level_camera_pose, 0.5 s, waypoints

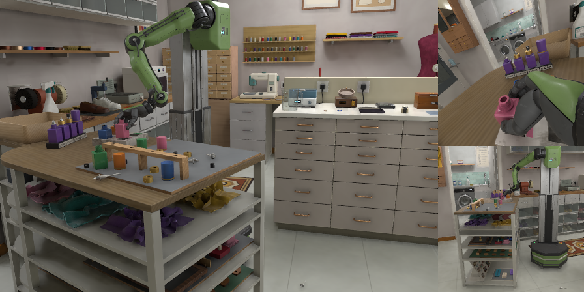R -428 294 1606, -28 61 -74, -94 -1 34, 39, tips 15 19 124, 24 73 125, 6 74 125, -10 43 56. Base. Camera 1260, 0 24 97, 100 2 0
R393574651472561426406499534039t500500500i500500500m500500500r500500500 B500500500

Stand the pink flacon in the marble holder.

R393577651473563427406500535024t503517497i498491498m499493499r500499501
